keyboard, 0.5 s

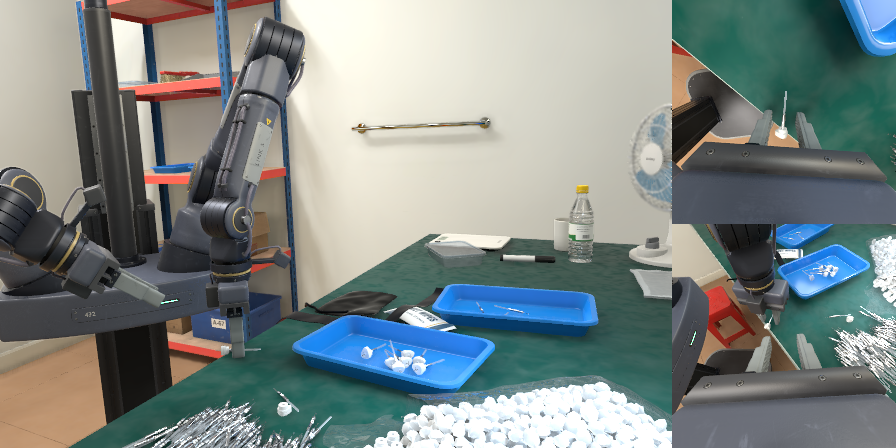R -287 229 776, 68 61 39, 50 0 -87, 36. L -186 359 884, 0 100 0, 20 0 -98, 34. Camera 1123, -1 17 99, 100 4 0

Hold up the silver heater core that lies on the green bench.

L> x34
